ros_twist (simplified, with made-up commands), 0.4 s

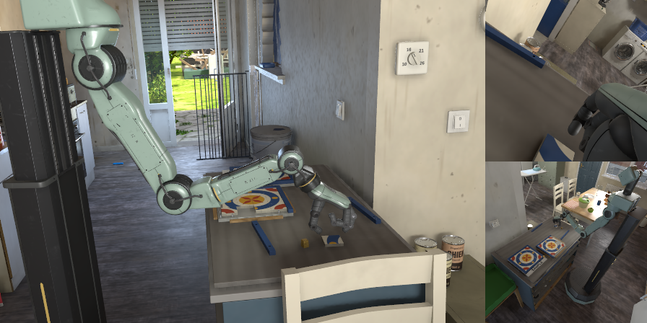R 704 36 52, -1 -1 -100, 100 10 -1, 37, tips 20 17 138, 20 95 139, 8 53 89, -14 48 79. Base. Camera 560 -1166 617, -9 96 -27, 100 8 -5

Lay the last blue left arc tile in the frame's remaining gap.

twist: {linear: {x: 0.000, y: 0.000, z: -0.071}, angular: {x: 0.01, y: -0.04, z: 0.00}}
gripper: {position: 0.036}
thumb: {thumb_x: 0.000, thumb_y: 0.000, thumb_z: 0.000}
index: {index_x: 0.000, index_y: -0.002, index_z: -0.004}
middle: {middle_x: 0.000, middle_y: 0.000, middle_z: 0.000}
ring: {ring_x: 0.000, ring_y: 0.000, ring_z: 0.000}
cmd_vel: {linear: {x: 0.000, y: 0.000}, angular: {z: 0.000}}
